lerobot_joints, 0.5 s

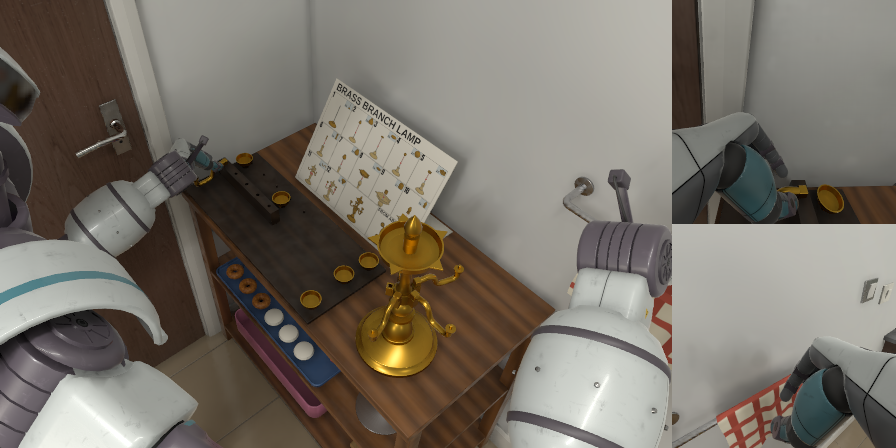R joints 56 68 -27 104 48 -69 86, 766 -504 442, 45 37 -81, 64 -76 0, 11, tips 21 36 153, 23 81 155, 8 54 92. L joints 3 18 7 116 -25 -72 113, 577 491 86, 70 7 -71, 8 -100 -1, 12, tips 22 -35 153, 23 -80 155, 8 -54 93. Torso joints 538. Base. Camera 61 -608 1117, 44 51 -74, 76 -65 0
{"right_j1.pos": 55.6, "right_j2.pos": 67.7, "right_j3.pos": -26.6, "right_j4.pos": 103.6, "right_j5.pos": 48.4, "right_j6.pos": -69.3, "right_j7.pos": 86.3, "right_grip.pos": 9, "right_thumb_x.pos": 21.4, "right_thumb_y.pos": 36.1, "right_thumb_z.pos": 153.0, "right_index_x.pos": 23.1, "right_index_y.pos": 80.7, "right_index_z.pos": 154.6, "right_middle_x.pos": 8.4, "right_middle_y.pos": 54.2, "right_middle_z.pos": 92.5, "left_j1.pos": 3.4, "left_j2.pos": 18.3, "left_j3.pos": 6.5, "left_j4.pos": 115.8, "left_j5.pos": -25.1, "left_j6.pos": -72.1, "left_j7.pos": 113.3, "left_grip.pos": 10, "left_thumb_x.pos": 21.7, "left_thumb_y.pos": -35.2, "left_thumb_z.pos": 153.3, "left_index_x.pos": 23.1, "left_index_y.pos": -80.3, "left_index_z.pos": 154.8, "left_middle_x.pos": 8.3, "left_middle_y.pos": -54.1, "left_middle_z.pos": 93.0, "t1.pos": 537.6, "forward.pos": 0.0, "left.pos": 0.0, "turn_left.pos": 0.0}

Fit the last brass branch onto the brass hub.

{"right_j1.pos": 55.6, "right_j2.pos": 67.7, "right_j3.pos": -26.6, "right_j4.pos": 103.6, "right_j5.pos": 48.4, "right_j6.pos": -69.3, "right_j7.pos": 86.3, "right_grip.pos": 9, "right_thumb_x.pos": 21.6, "right_thumb_y.pos": 36.2, "right_thumb_z.pos": 153.0, "right_index_x.pos": 23.1, "right_index_y.pos": 80.9, "right_index_z.pos": 154.7, "right_middle_x.pos": 8.8, "right_middle_y.pos": 54.1, "right_middle_z.pos": 91.8, "left_j1.pos": 3.9, "left_j2.pos": 18.2, "left_j3.pos": 5.9, "left_j4.pos": 113.4, "left_j5.pos": -25.6, "left_j6.pos": -70.6, "left_j7.pos": 114.5, "left_grip.pos": 10, "left_thumb_x.pos": 21.8, "left_thumb_y.pos": -35.1, "left_thumb_z.pos": 153.3, "left_index_x.pos": 22.9, "left_index_y.pos": -80.1, "left_index_z.pos": 154.8, "left_middle_x.pos": 8.0, "left_middle_y.pos": -54.2, "left_middle_z.pos": 92.5, "t1.pos": 537.6, "forward.pos": 0.1, "left.pos": 0.0, "turn_left.pos": 0.0}
